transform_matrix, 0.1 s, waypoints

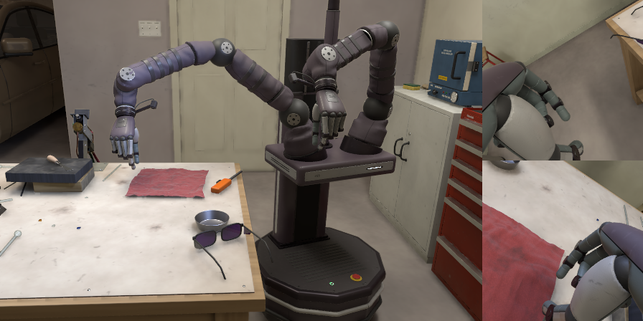R 118 -803 832, 4 12 -99, 93 -36 -1, 18, tips 15 18 140, 15 66 141, 7 35 80, -9 32 70, -23 32 63. L 450 -331 947, -4 -8 -100, -98 19 2, 16, tips 15 -17 139, 15 -61 139, 7 -35 79, -9 -32 70, -22 -32 62. Camera 1421 -958 1276, -88 35 -32, 37 93 2
right matrix: 0.358 0.933 0.037 0.118 0.926 -0.360 0.119 -0.803 0.124 -0.008 -0.992 0.832; gripper: 0.018; thumb: 0.015 0.018 0.140; index: 0.015 0.066 0.141; middle: 0.007 0.035 0.080; ring: -0.009 0.032 0.070; little: -0.023 0.032 0.063
left matrix: -0.192 -0.981 -0.037 0.450 -0.977 0.195 -0.083 -0.331 0.088 0.020 -0.996 0.947; gripper: 0.016; thumb: 0.015 -0.017 0.139; index: 0.015 -0.061 0.139; middle: 0.007 -0.035 0.079; ring: -0.009 -0.032 0.070; little: -0.022 -0.032 0.062

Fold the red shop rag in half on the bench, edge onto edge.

right matrix: 0.354 0.935 0.033 0.117 0.927 -0.356 0.120 -0.803 0.124 -0.011 -0.992 0.831; thumb: 0.014 0.017 0.140; index: 0.015 0.067 0.141
left matrix: -0.290 -0.955 -0.059 0.374 -0.946 0.295 -0.131 -0.448 0.143 0.018 -0.990 0.921; gripper: 0.018; index: 0.015 -0.066 0.140; middle: 0.007 -0.035 0.080; little: -0.022 -0.032 0.063
